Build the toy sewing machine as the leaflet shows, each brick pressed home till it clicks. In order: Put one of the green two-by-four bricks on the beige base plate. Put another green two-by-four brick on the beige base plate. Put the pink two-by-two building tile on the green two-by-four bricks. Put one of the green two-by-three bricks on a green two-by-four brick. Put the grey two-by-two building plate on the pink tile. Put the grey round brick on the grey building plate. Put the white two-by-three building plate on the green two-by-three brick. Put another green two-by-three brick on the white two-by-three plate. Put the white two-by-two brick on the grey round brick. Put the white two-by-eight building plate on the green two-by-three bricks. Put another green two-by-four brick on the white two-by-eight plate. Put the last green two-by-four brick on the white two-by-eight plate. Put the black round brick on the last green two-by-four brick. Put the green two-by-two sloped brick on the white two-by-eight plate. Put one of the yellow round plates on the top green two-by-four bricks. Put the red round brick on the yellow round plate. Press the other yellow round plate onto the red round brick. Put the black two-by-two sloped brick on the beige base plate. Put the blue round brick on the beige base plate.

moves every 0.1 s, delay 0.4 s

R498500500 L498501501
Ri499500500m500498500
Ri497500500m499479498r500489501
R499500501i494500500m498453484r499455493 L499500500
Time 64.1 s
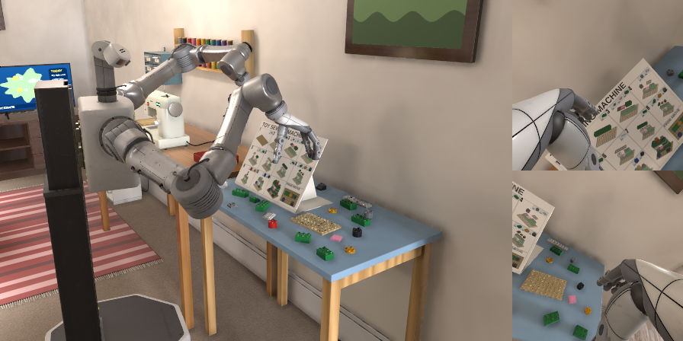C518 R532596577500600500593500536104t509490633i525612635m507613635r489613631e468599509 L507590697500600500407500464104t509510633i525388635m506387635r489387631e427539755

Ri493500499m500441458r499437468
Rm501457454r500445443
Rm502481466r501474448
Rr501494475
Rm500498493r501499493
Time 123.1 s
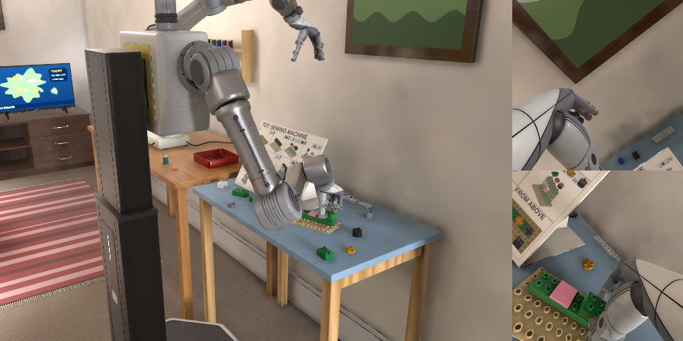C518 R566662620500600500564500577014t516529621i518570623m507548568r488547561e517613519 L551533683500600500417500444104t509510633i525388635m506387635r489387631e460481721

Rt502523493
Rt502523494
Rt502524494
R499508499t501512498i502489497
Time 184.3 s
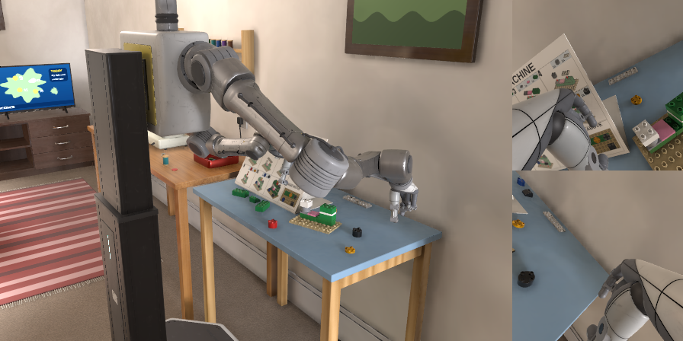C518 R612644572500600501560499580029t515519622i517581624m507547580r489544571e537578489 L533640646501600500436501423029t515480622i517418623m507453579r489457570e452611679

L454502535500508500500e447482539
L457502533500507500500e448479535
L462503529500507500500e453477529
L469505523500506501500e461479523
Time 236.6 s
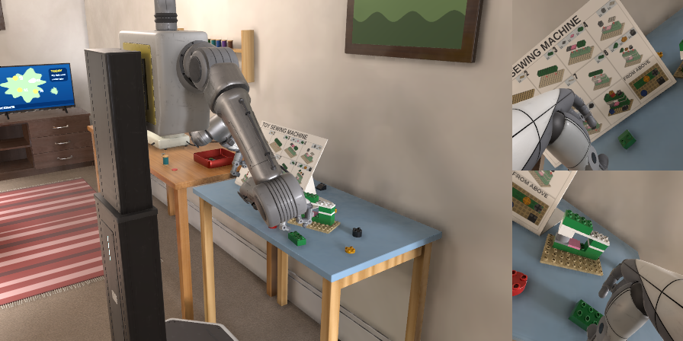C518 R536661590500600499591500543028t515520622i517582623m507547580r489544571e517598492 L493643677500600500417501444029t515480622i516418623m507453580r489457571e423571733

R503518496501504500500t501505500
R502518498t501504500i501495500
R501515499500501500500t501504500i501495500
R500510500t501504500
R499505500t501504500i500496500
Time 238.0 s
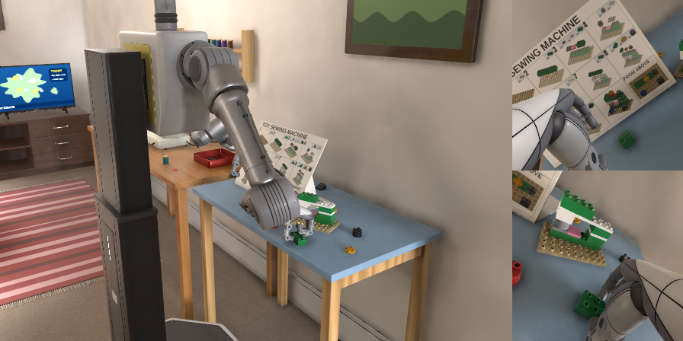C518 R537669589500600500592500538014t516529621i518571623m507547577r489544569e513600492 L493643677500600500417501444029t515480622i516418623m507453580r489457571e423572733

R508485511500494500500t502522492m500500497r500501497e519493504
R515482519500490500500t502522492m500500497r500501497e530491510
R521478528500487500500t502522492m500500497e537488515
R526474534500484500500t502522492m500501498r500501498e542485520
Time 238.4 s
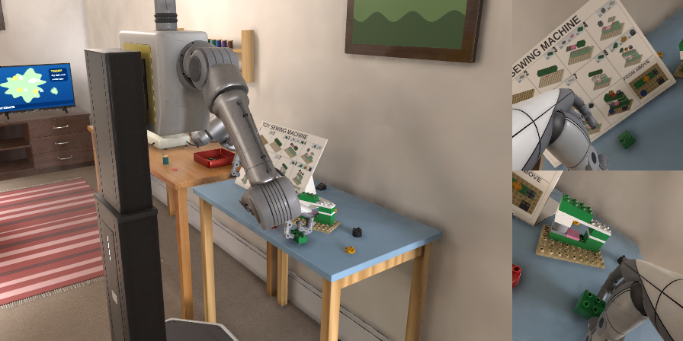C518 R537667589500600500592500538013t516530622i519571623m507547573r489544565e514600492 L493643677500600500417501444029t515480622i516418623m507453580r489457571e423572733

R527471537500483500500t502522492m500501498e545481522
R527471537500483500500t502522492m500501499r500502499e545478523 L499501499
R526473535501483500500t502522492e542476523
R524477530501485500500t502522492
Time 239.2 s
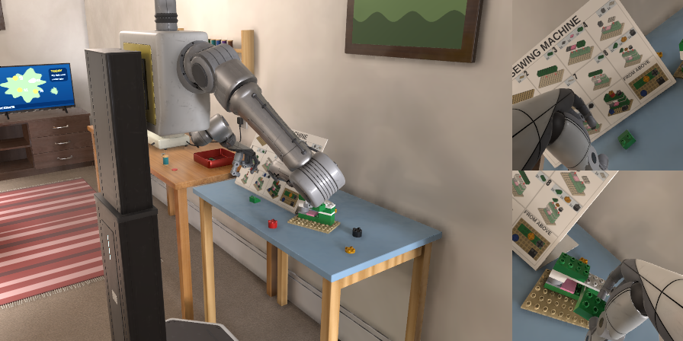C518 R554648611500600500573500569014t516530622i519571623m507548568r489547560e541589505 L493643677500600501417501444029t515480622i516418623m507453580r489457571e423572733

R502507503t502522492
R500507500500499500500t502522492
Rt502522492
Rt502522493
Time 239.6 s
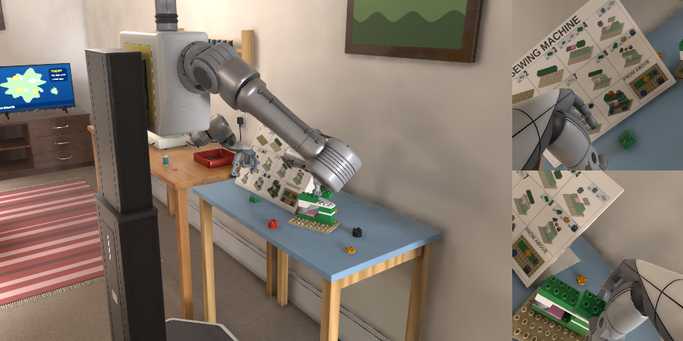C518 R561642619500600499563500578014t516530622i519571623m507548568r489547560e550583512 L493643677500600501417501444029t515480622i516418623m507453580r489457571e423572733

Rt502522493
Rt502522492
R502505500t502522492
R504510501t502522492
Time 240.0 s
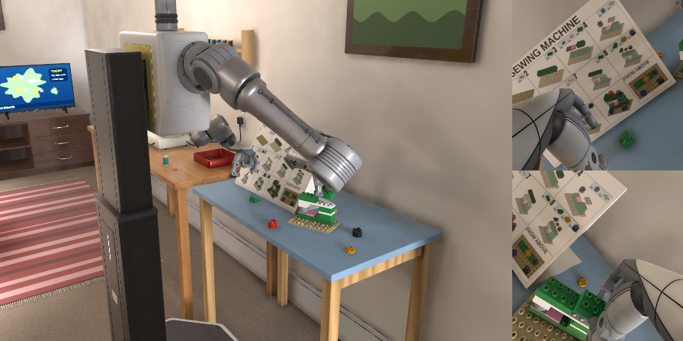C518 R562643621500600500560500580014t516530622i519571623m507548568r489547560e550584513 L493643677500600500417501444029t515480622i516418623m507453580r489457571e423572733

R503514501t502522492
R501514500t502522492
R499509499t502522492
Rt502522493
R499501500t502522493
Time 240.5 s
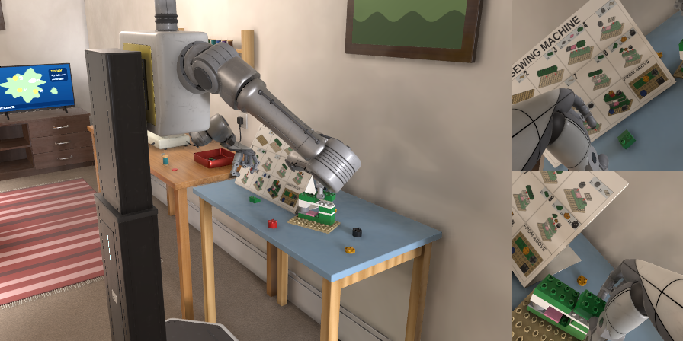C518 R564645622500600500560500580014t516530622i519571623m507548568r489547560e550584513 L493643677500600500417501444029t515480622i516418623m507453580r489457571e423572733

Rt502522492
Rt502522492
R499501500t502522492
R498501501t502522492
Rt502522492
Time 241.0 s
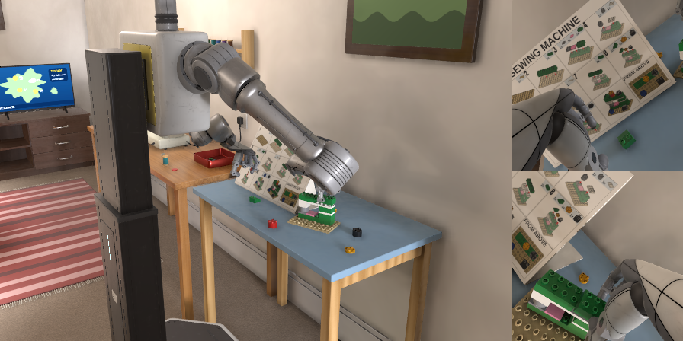C518 R564648622500600500560500580014t516530622i519571623m507548568r489547560e549586513 L493643677500600500417501444029t515480622i516418623m507453580r489457571e423572733

Rt502522493
R499502500t502522493
R499504500t502522492
R499505500t502522492
R499507499t502522493i503479491
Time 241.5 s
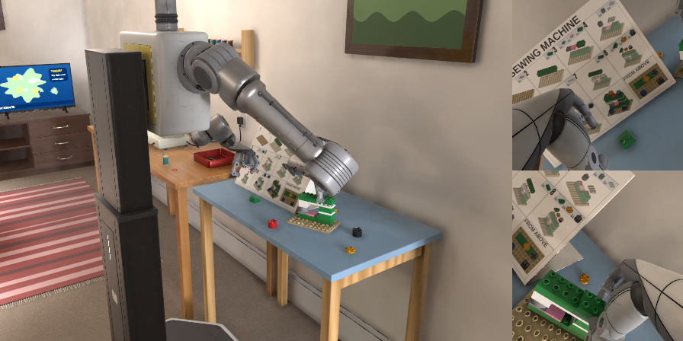C518 R564649622500600500560500580014t516530622i519571623m507548568r489547560e549586514 L493643677500600500417501444029t515480622i516418623m507453580r489457571e423572733

R499509499t502522493
R500511499t502522493
R500513499t502523493
R499514499t502523494i504479491
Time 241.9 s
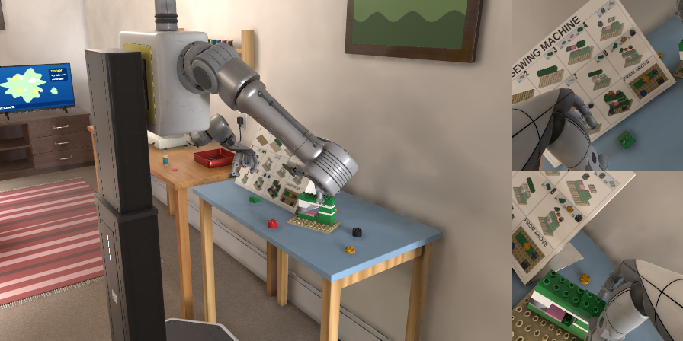C518 R564649622500600500560500580014t516530621i519571623m507548568r489547560e548587514 L493643677500600500417501444029t515480622i516418623m507453580r489457571e423572733

Rt502523493
R499511499t502523493
Rt502523493
Rt502523494
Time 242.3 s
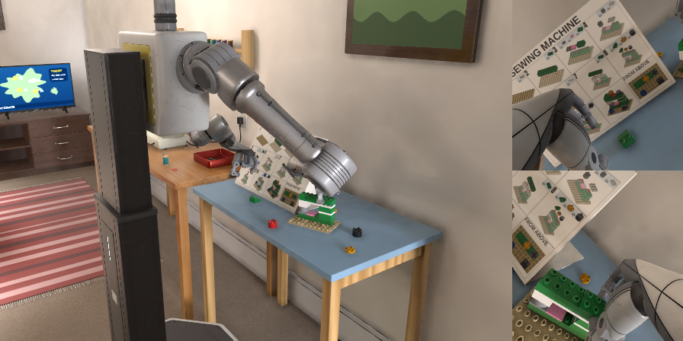C518 R564650622500600500560500580015t516529621i518571622m507548568r489547560e548587514 L492643677501600500417501444029t515480622i516418623m507453580r489457571e423572733

R499509499t501518496i502484494
R499507499500500500500t501506499i501494498
R499504499t500499500i500500501
R499502499i500501500
R499498500t500499500e504495501
R499491500i500501500e507491500
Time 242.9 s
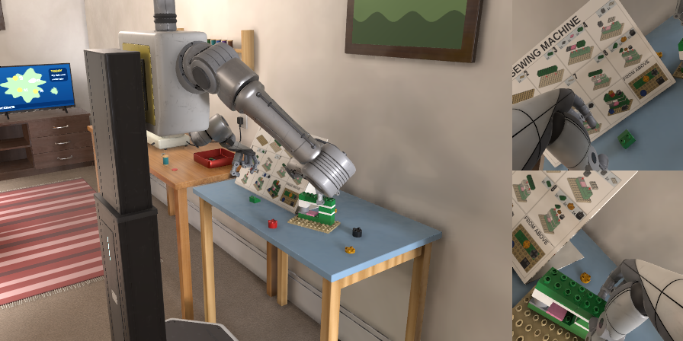C518 R564651622500600500561499580015t516529621i518570622m507548568r489547560e548588514 L492643677501600500417501444029t515480622i516418623m507453580r489457571e423572733

R500484499t500498500i500503500e508489499
R502482497t499493500i499508500m500499504r500499503e509486496
R506485493500498500500t499493501i499509501m500499506r500497506
R514494486500496500500t499496501i499506501m500500506r500497507
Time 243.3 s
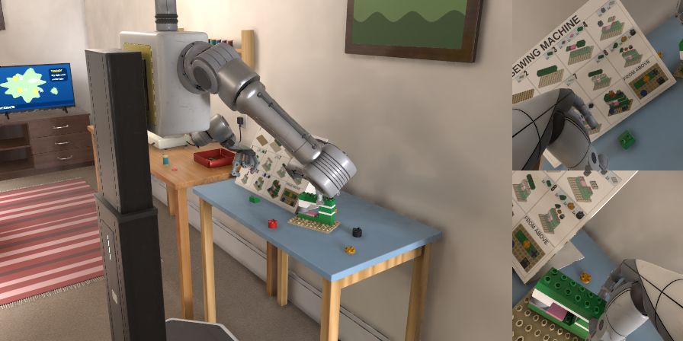C518 R564651622500600500561500580018t516526621i518572622m507548568r489547560e548588514 L493643677500600500417501444029t515480622i516418623m507453580r489457571e423572733

R524504478500493500500t500499501m500500507r500498507
R532514470500491500500m500500506r500499505
R537519465500490500500m500499505
R536522465500490500500r500500502
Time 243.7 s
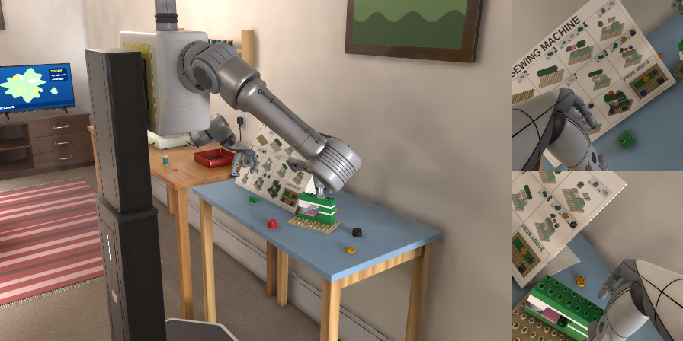C518 R565644621500600501560499580026t515521621i517579622m507547571r489546563e550583512 L493643677500600500417501444029t515480622i516418623m507453580r489457571e423572733

R532522469500491500500
R524522477500493500500m500500501
R517521484500494500500
R509518491500496500500
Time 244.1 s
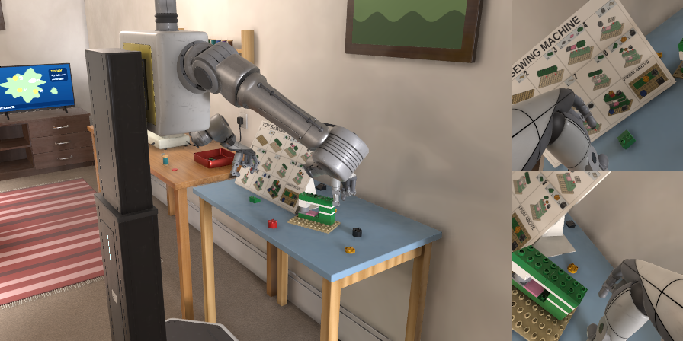C518 R577648610500600500550500587028t515520622i517581623m507547579r489543570e552574504 L493643677500600500417501444029t515480622i516418623m507453580r489457571e423572733

R503514496
R498509499 L499501500
hold
hold
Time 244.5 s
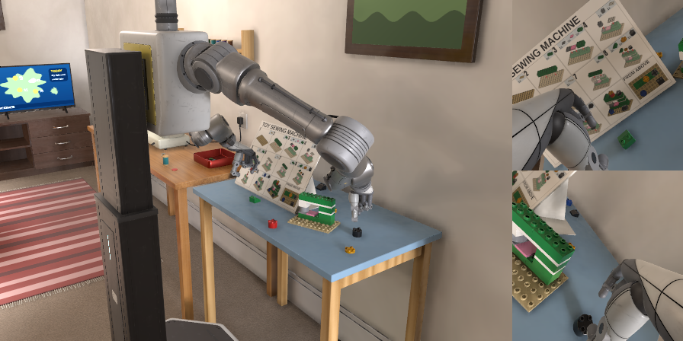C518 R587656601500600500541500591028t515520622i517581623m507547580r489543571e554568502 L493643677500600501417501444029t515480622i516418623m507453580r489457571e423572733

R498507501500499500500t500501500i500499500
R498513501t501504500i500495500
R498517501
R498517501500500499500t500504500i500495500
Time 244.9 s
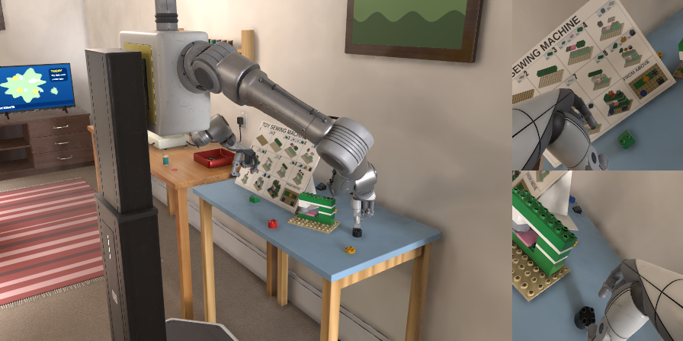C518 R589661599500600500539500592028t515520622i517581623m507547580r489543571e554569503 L493643677500600500417501444029t515480622i516418623m507453580r489457571e423572733

R498514500t501504500i501496500
R499510500t501504500i501496500
R499505500t501504500i501496500
Rt501504500i500496500
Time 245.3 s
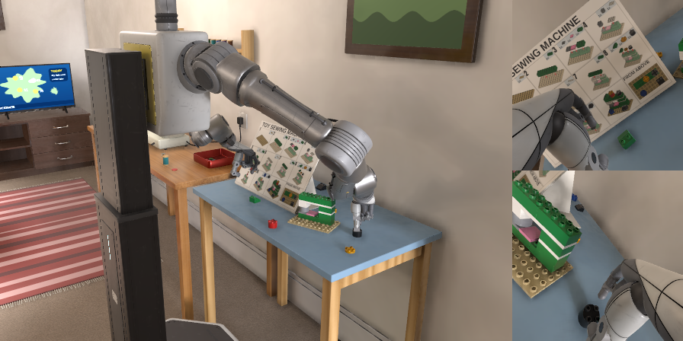C518 R588665600499600500538500593023t515523622i517577623m507547580r489543571e553572504 L493643677500600500417501444029t515480622i516418623m507453580r489457571e423572733

Ri500497499
Rt501511497i502489496m500500497r500500498
Rt501519494i503481491r500500497
Rt502522493i504479490m500500496r500500497
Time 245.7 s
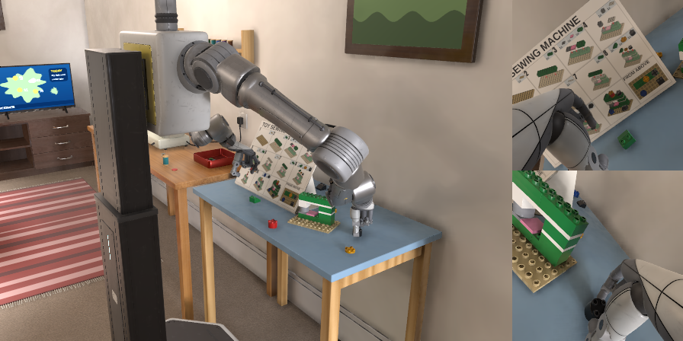C518 R588669600500600500538500593017t516527622i518573623m507547580r489543571e552575506 L493643677500600501417501444029t515480622i516418623m507453580r489457571e423572733

R499499500t502523493i504478490m500500497r500500497
R499493500t502523492m500500497r500500497
R499485500500501500500t502522493m500500497r500500497
R499475500500506500500t501522493m500500497r500500497e504485492
R499468500500511500500t502522493m500500497r500501497e501487489
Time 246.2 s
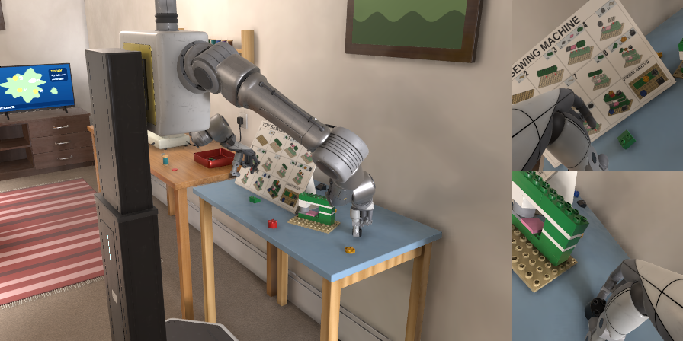C518 R588669600500600500538500593013t516529622i518571623m507547577r489543569e552575506 L493643677500600500417501444029t515480622i516418623m507453580r489457571e423572733

R498461501500515500500t502522493m500500497r500501497
R496459503500517500500t502522493m500500497r500501497
R492460506500517500500t502522493m500500497r500501498
R488466511500517500500t502522493m500501498
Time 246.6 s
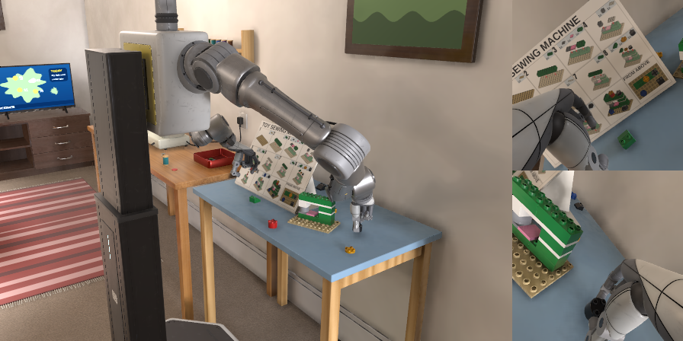C518 R588663600500600500541500591013t516530622i519571623m507547573r489543565e553572504 L493643677500600500417501444029t515480622i516418623m507453580r489457571e423572733

R482474517500516500500t502522493m500501498r500502499
R477482521499516500500t502522493m500502499
R473490525499516500500t502522493m500501499
R471496527500516500500t502522493
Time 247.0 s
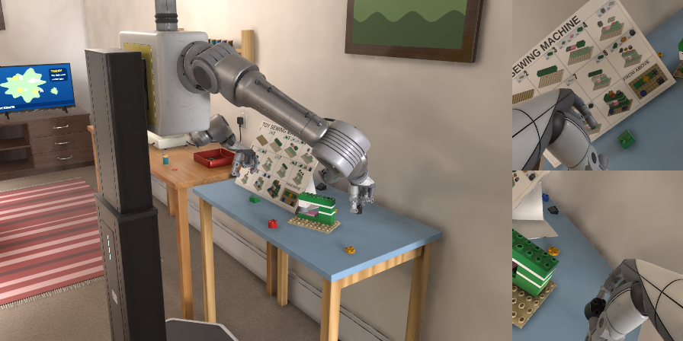C518 R587647601500600500560500580013t516530622i519571623m507547570r489545561e551570499 L493643677500600500417501444029t515480622i516418623m507453580r489457571e423572733

R471501526500515500500t502522493e497530534
R474503523499514500500t502522493
R480503519499511500500t502522493
R485505514500508500500t502522493
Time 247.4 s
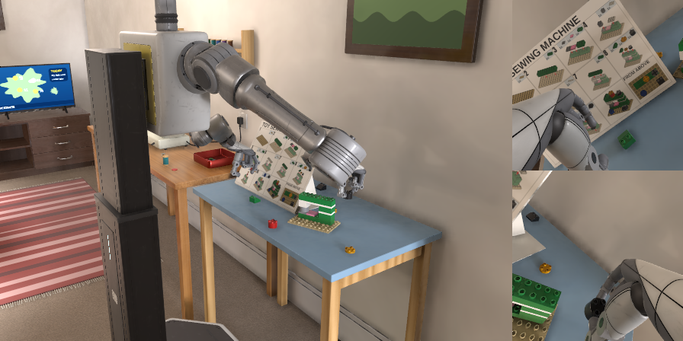C518 R579639609500600500577500564014t516530622i519571623m507549568r489547560e550578504 L493643677500600501417501444029t515480622i516418623m507453580r489457571e423572733

R491508507t502522493
R496510502500502500500t502522493
R499507500t502522493
Rt502522493
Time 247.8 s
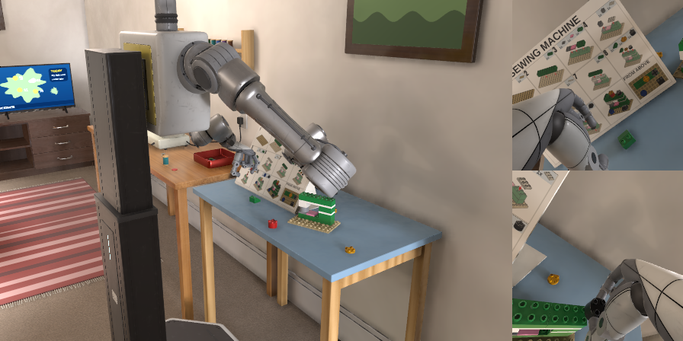C518 R569639618500600500588500547014t516530622i519571623m507549567r489547560e547589517 L493643677500600500417501444029t515480622i516418623m507453580r489457571e423572733

R499501499t502522493
Rt502522493
Rt502522493
Rt502522493
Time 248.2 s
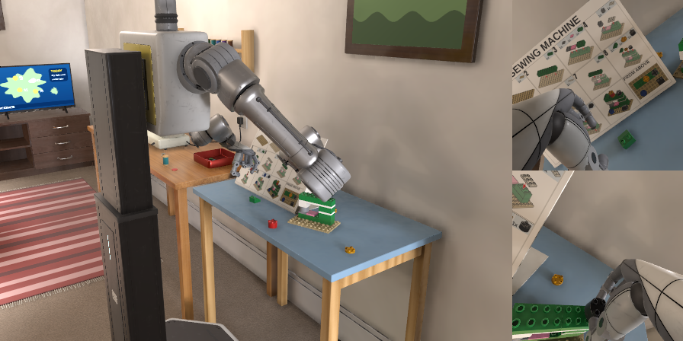C518 R567642620500600500590500543014t516530622i519571623m507549567r489547560e545593520 L493643677500600500417501444029t515480622i516418623m507453580r489457571e423572733

R500503499t502522493
R501506498t502522493
R500507498t502522493
R500505498500501499500t502522493
Rt502522493
R499503500t502522493
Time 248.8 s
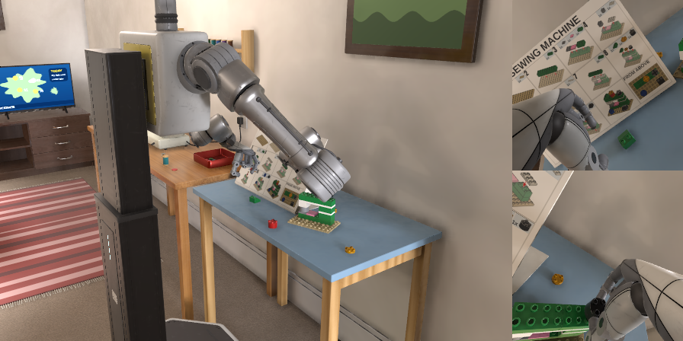C518 R567642620500600500590500544014t516530622i519571623m507549567r489547560e545593520 L493643677500600500417501444029t515480622i516418623m507453580r489457571e423572733

R499504500t502522493
R499506500t502522493
R499506499t502522493
R499508499t502523492
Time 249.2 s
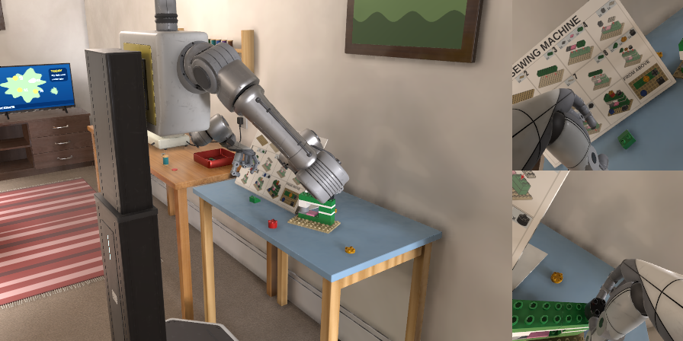C518 R567644620501600500590500543014t516530622i519571623m507549567r489547560e544594519 L493643677500600500417501444029t515480622i516418623m507453580r489457571e423572733

R500508499t502523492
R500509499t502522493
R500510499t502522494i503479491
Rt502522494
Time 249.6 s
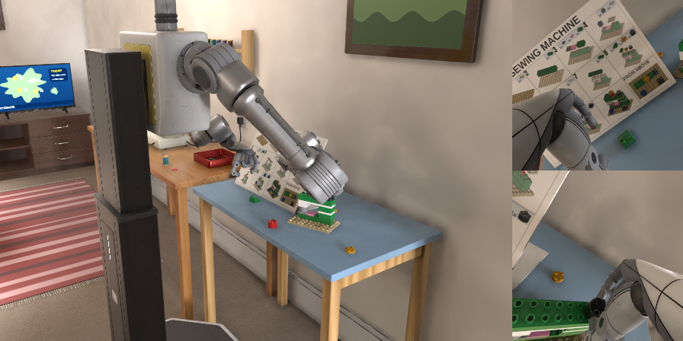C518 R567645620501600500590499543014t516530622i519570623m507549567r489547560e544595519 L493643677500600500417501444029t515480622i516418623m507453580r489457571e423572733

Rt502523494
Rt502523494
R499509499t502523494
R499508499t501512498i502489497 L500499500500502500500
R499505499t500499500i500499500 L501496500500504500500
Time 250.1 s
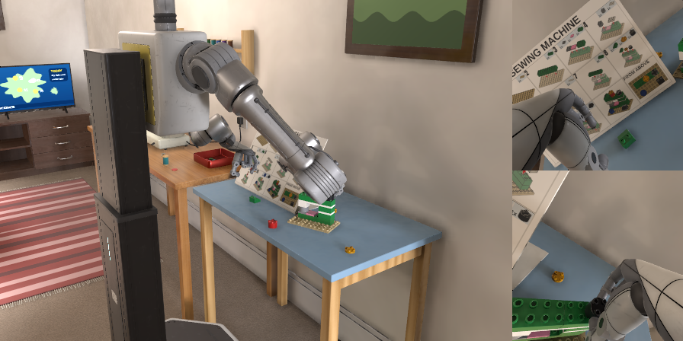C518 R567646620501600500590499543014t516529621i518570622m507549567r489547560e544595520 L492643677501600500417501444029t515480622i516418623m507453580r489457571e423572733

R499502499i500500501 L502492500500508500500
R499501499i500501500e504496501 L503488499500512500500
R499495499500500499500t500499500 L504484498500516500500
R499487499i500501499 L506482498500518500500
R500484497t499496500i499504499m500500501 L508483498499519500500e503467511
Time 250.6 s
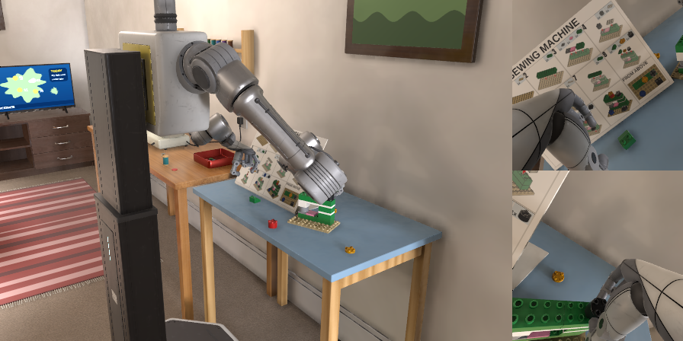C518 R567646620501600500590499543016t516527621i518571622m507549567r489547560e544595520 L493642677500600500415501447029t515480622i516418623m507453580r489457571e423571734

R503486493500499500500t499493500i499510500m500499506r500498505 L510484500499518500500
R508493483t499494501i499508501r500497507 L511488500500517500500
R513498472500498500500i499505501m500500506r500497507 L511495499500516500500
R518502460500497500500m500500506r500499506e501474460 L509505498500516500500
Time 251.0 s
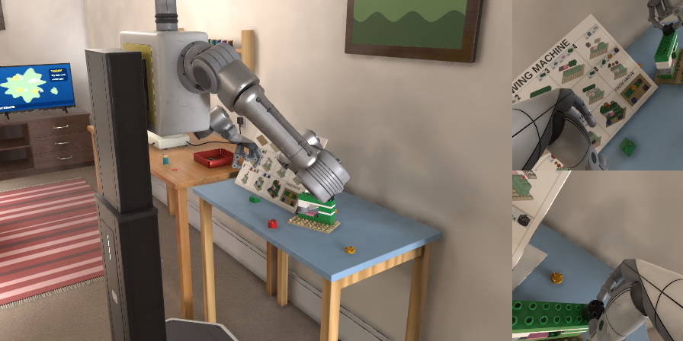C518 R567643620501600500590499543018t516526621i518572622m507549568r489547560e545594520 L495636677500600501405501468029t515480622i516418623m507453580r489457571e423562737

R522503452500496500500m500500506e499467454 L506514499500517500500
R524504447500496500500m500499505r500500503e497462452 L503519499500518500500
R524505446500496501500 L501521500499519500500
R525504446500496501500 L500522500499519500500
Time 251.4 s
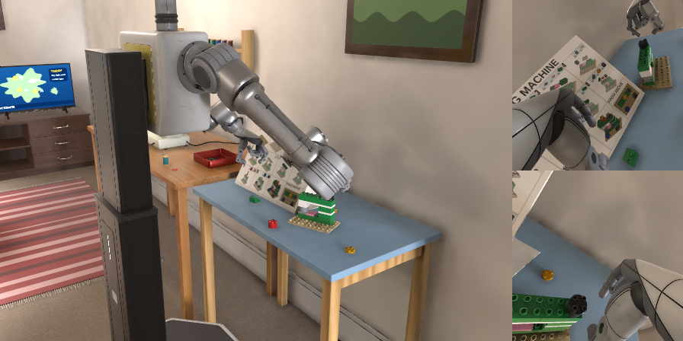C518 R571640612501600500589499545029t515520622i517581623m507548574r489543567e546589513 L500632676500600500400500491029t515480622i516418623m507453580r489457571e424552740

R525504447500496500500 L500521500499519500500
R524504449500497500500 L500521500500520500500
R521504452500497500500e493465476 L499522500500520500500e513494500
R519503458500497500500e495468482 L499522500500519500500e515495499
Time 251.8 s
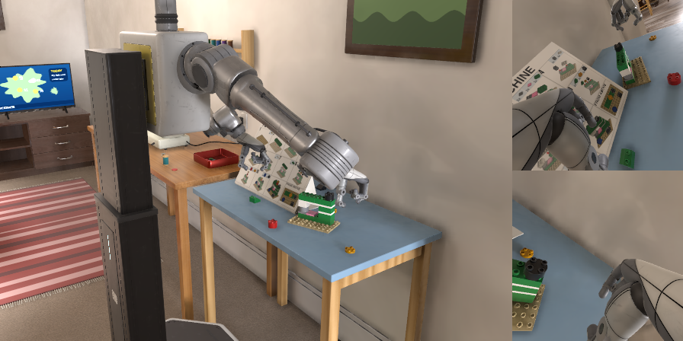C518 R581641591500600500586500550028t515520622i517581623m507547580r489543571e544575494 L501639676500600500402500517029t515480622i516418623m507453580r489457571e425551741

R515503466e497475487 L499521500500519500500e517497497
R511502475500499500500 L499520501500518500500e516497498
R507502483500499500500 L499519501499517500500e517498497
R504501490 L499516500499514500500
